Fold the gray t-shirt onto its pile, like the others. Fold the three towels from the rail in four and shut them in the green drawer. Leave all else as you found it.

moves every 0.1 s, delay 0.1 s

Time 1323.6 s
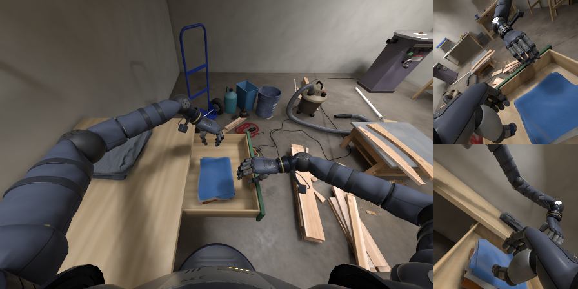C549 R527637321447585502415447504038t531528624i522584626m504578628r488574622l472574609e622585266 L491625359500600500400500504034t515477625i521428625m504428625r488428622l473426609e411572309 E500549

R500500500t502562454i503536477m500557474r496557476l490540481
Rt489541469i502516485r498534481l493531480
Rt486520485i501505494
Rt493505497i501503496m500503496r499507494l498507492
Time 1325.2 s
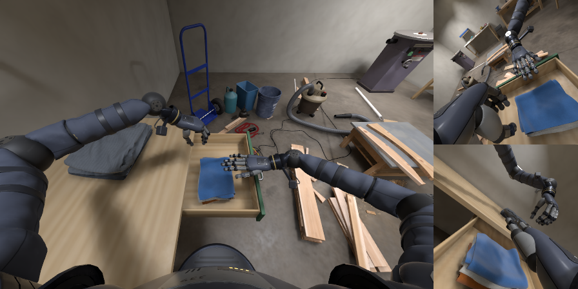C549 R524643328450587502413450504030t555604574i527644596m504653602r483642602l460623585e617589272 L476611348506600502402506480034t515477625i521428625m504428625r488428622l473426609e387565296 E500549

R491508512 L481489484501490498500
R489507514501500498500 L481490483501488498500
R488507516500500498500 L481491483501486497500
R487506518500500498500e484501518 L481492483501486497500
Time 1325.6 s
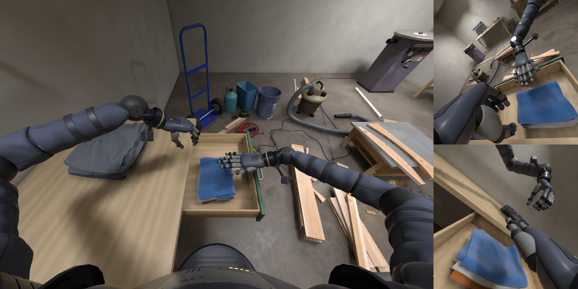C549 R520646333452588502412452503030t555604574i527644596m504653602r483642602l460623585e611591277 L468606342509600504407510464034t515477625i521428625m504428625r488428622l473426609e377562286 E500549

R485506519500500498500 L481492482501486498500
R484506520500500498500 L481492482501486498500
R484507520500500498500 L482493483502486498500
R485507520501500498500 L484494484502487498500
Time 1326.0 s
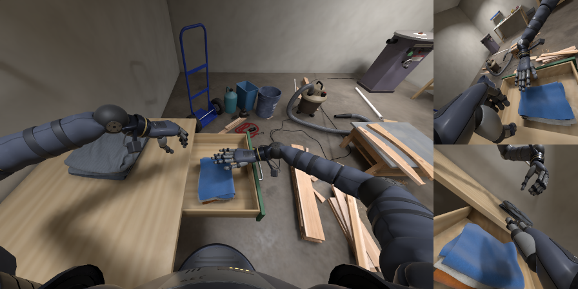C549 R513649341455589501411455504030t555604574i527644596m504653602r483642602l460623585e603593285 L460603334511599508418514445034t515477625i521428625m504428625r488428622l473426609e368560273 E500549

R486507519501501497500 L485495484501487498500
R486508516 L486496486501487498500
R487509513500500498500 L488497488501488498500
R489510511 L490499489501489498500
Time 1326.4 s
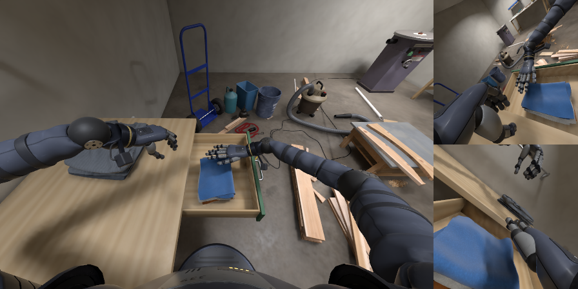C549 R507653350458591501410458504030t555604574i527644596m504653602r483642601l460623585e594595292 L453600328512598513431518430034t515477625i521428625m504428625r488428622l473426609e362558261 E500549

R491511510 L491500491501490498500
R492514507 L492500493502492498500
R493516505500500499500e485505505 L493500494503494498500
R494518504e485505504 L495500494503495499500
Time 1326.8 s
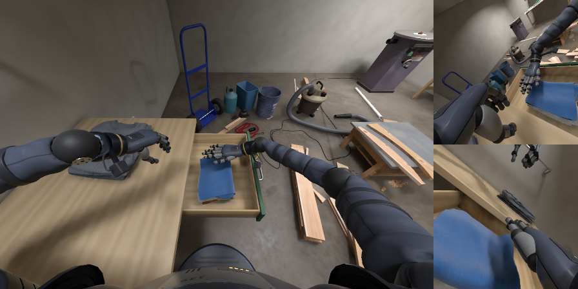C549 R503658354459591501409459504030t555604574i527644596m504653602r483642601l460623585e586597295 L449600324513598518443522421034t515477625i521428625m504428625r488428622l473426609e360557253 E500549

R495517504e485507502 L496500495502495499500
R497511501e491505500
R499504500
hold
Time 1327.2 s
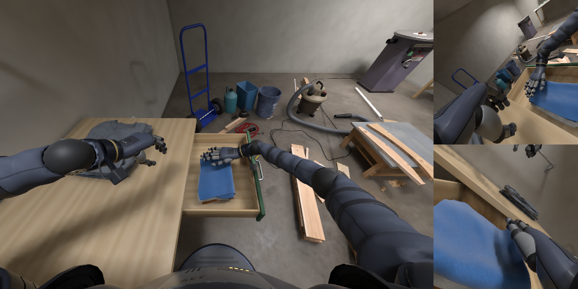C549 R501664355459591501409459503030t555604574i527644596m504653602r483642601l460623585e580599296 L447600322514597522449526418034t515477625i521428625m504428625r488428622l473426609e359556249 E500549

hold
hold
R501502500
R501505500
R500506500
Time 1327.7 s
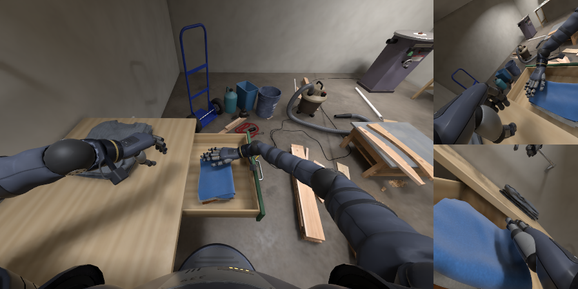C549 R501665355460591501409460504030t555604574i527644596m504653602r483642601l460623585e580600296 L447600322514597521448526418034t515477625i521428625m504428625r488428622l473426609e359556249 E500549

R499505500
R500505500
R500505500
R500505500
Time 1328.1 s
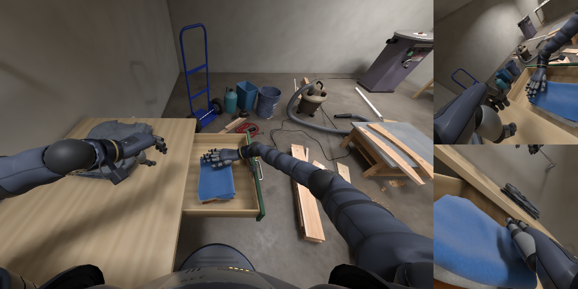C549 R501668355460591501409460504030t555604574i527644596m504653602r483642601l460623585e578601295 L447600322514597521448525418034t515477625i521428625m504428625r488428622l473426609e359556249 E500549

R500506500
R500506500
R500506500501501500500
R500506500
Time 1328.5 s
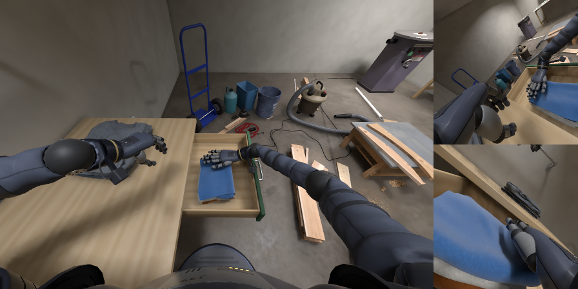C549 R501670355459591501409459504030t555604574i527644596m504654602r483642601l460623585e576602295 L447600322514597521448525418034t515477625i521428625m504428625r488428622l473426609e359556249 E500549

R500505500
R500505500
R501506500r500499500
R501506500r500503496
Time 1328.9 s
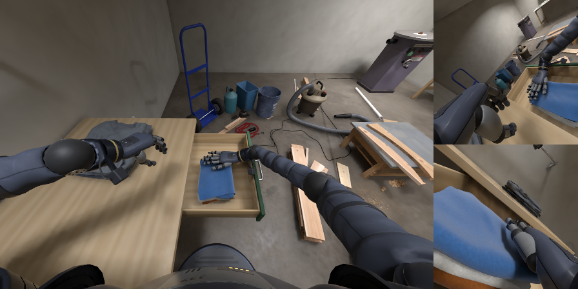C549 R501673355459591502409459504030t555604574i527644596m504654602r483642601l460623585e575603295 L447600322514597521448526418034t515477625i521428625m504428625r488428622l473426609e359556249 E500549

R500505500
R500506500r499505494
R500506500
R500506500
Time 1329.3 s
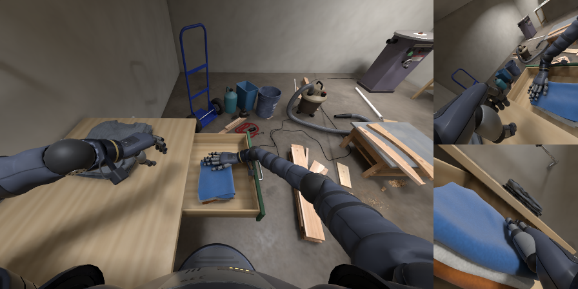C549 R501675355459591502409459504030t555604574i527644596m504654601r483642601l460623585e573604295 L447600322514597521448525418034t515477625i521428625m504428625r488428622l473426609e359556249 E500549

R500506500r500499500
R500506500
R500505500
Rm501499501r500506492
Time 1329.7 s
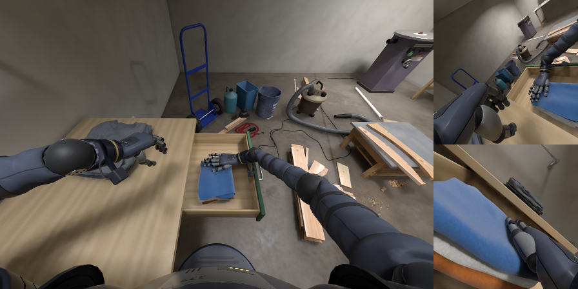C549 R501678355459591502409459504030t555604574i527644596m504654601r483640604l460623585e571605295 L447600322514597521448525418034t515477625i521428625m504428625r488428622l473426609e359556249 E500549

Rr500507491
Rr500507490
Rr500502496
R500501500r500500498
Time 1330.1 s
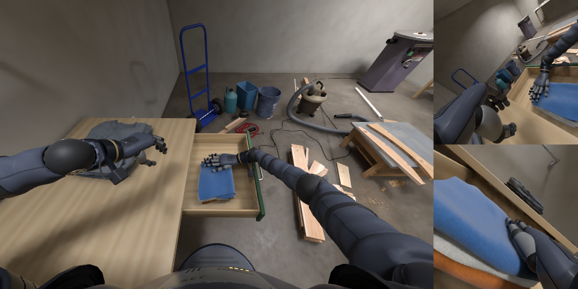C549 R501678355459591502409459504030t555604574i527644596m505653602r483644599l460623585e570606295 L447600322514597521448526418034t515477625i521428625m504428625r488428622l473426609e359556249 E500549

Rr500499500
Rt501500500r500499500
hold
R502502500500500499500m500500501r499505493
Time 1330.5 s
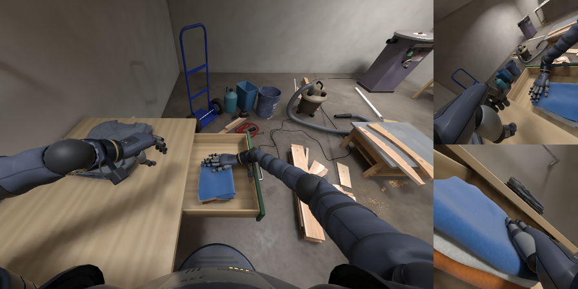C549 R501678356459591502409459504030t556604574i527644596m505653602r483640603l460623585e570606295 L447600322514597521448526418034t515477625i521428625m504428625r488428622l473426609e359556249 E500549

R503503500500500497500r499506491
R503504500500500496500r499507490
R503504500500499496500r499505491
R504504499499499497500t499500500m500498502r499502494
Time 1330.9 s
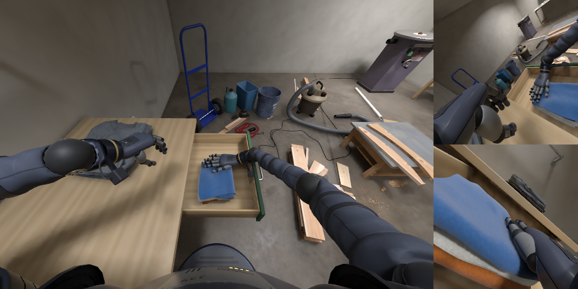C549 R502679356463593502407463504030t556604574i527644596m504655601r482645598l460623585e570605295 L447600322514597521448526418034t515477625i521428625m504428625r488428622l473426609e359556249 E500549

R504505499499500497500r500501496 L500500500
R504505500500500496500i500499501r500499502
R504505500500500496500r501498505
Rt501499501r501496506
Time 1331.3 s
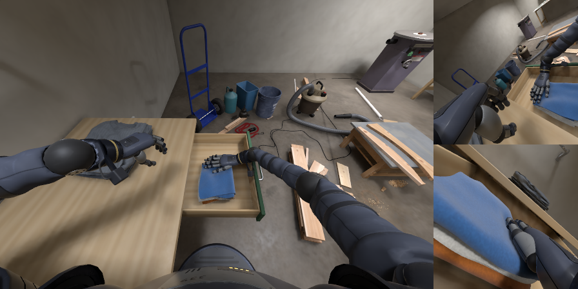C549 R503680356467595501406467504030t555604574i527644596m504655601r482647594l460623585e570604296 L447600322514597521448526418034t515477625i521428625m504428625r488428622l473426609e359556249 E500549

Rm500497503r500499502
Rt500499501
Ri500498502m500497503
Rt498500501m501497503
R502503499t497500502m501497504
R502496499t496501502r500499501
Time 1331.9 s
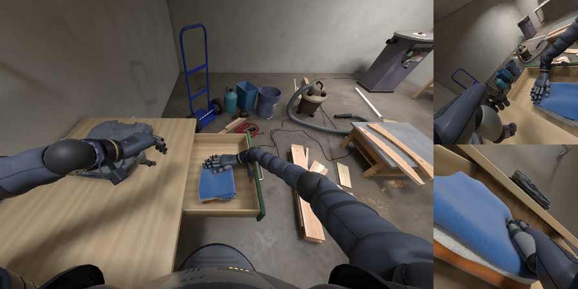C549 R504680356468595501405468504030t554604574i527644596m504654601r482646597l460623585e570604296 L447600322514597521448526418034t515477625i521428625m504428625r488428622l473426609e359556249 E500549

R502489499i500499502e514492503
R502484500
R501480500t499500500
R500478498500500501500t503500499
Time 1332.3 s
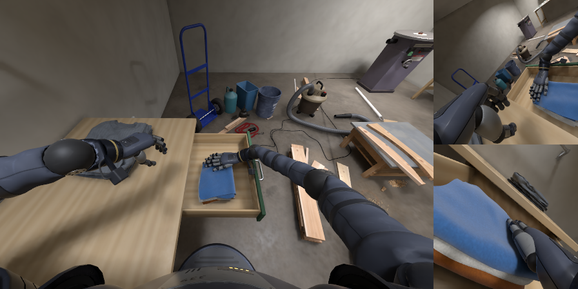C549 R504675355469595501405469504028t551605576i527643598m505652604r482645598l460623585e575601296 L447600322514597521448525418034t515477625i521428625m504428625r488428622l473426609e359556249 E500549

R501478498t504499499i500501499m500499500
R502481499500500501500m500501498
R502483499500500502500m499502497
R503484498i500501499
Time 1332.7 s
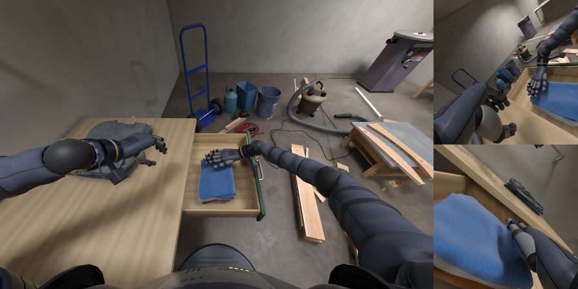C549 R505666354468595501406467504029t555604575i527644597m505651604r482645598l460623585e582598296 L447600322514597521448526418034t515477625i521428625m504428625r488428622l473426609e359556249 E500549

R506486497500500502500
R510488495500499502500i500501498e515493497
R513489494500499502500
R516488494500500502500
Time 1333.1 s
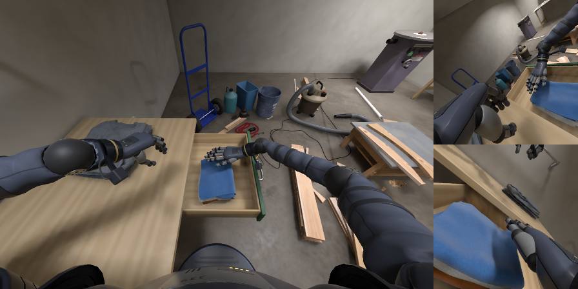C549 R508660353465594502406465503030t555604575i527644597m504653602r482645598l460623585e588595295 L447600322514597521448525418034t515477625i521428625m504428625r488428622l473426609e359556249 E500549

R519489492500500502500i500501498
R522490491500500502500i500501498
R523491491500500502500
R525492491500500502500
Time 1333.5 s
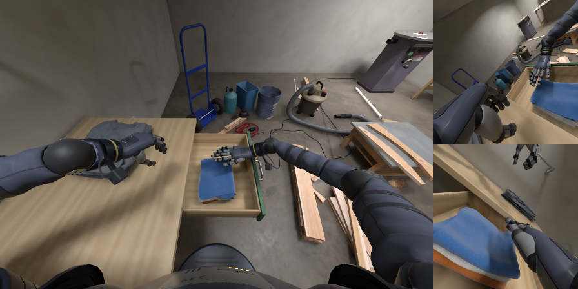C549 R516655349462593502407462503028t555604575i527641600m504653602r482645598l460623585e597593291 L447599322514597521448526418034t515477625i521428625m504428625r488428622l473426609e359556249 E500549

R526494490499500502500e519494487
R526495490499500502500e518494487
R526496490500500502500e517495486
R526497491500500502500
